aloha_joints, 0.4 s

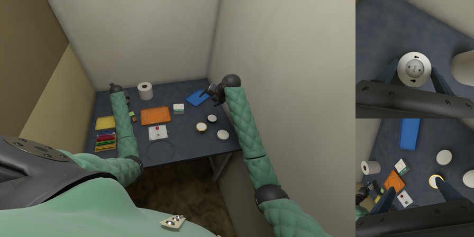R joints 34 0 -35 90 34 -89 41, 807 168 241, 20 46 -87, 10 -89 -45, 96. L joints 20 9 44 81 -7 -68 5, 716 787 60, 39 38 -84, 76 -64 6, 77. Torso joints 915. Camera 134 40 870, 57 28 -77, 44 -90 0
[0.348, 0.158, 0.764, 1.422, -0.117, -1.195, 0.090, 0.70, 0.591, 0.001, -0.619, 1.571, 0.588, -1.552, 0.708, 0.87, 0.915]

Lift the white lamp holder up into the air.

[0.361, 0.040, 0.830, 1.599, 0.021, -1.408, 0.110, 0.57, 0.497, 0.029, -0.573, 1.636, 0.716, -1.409, 0.556, 0.87, 0.914]
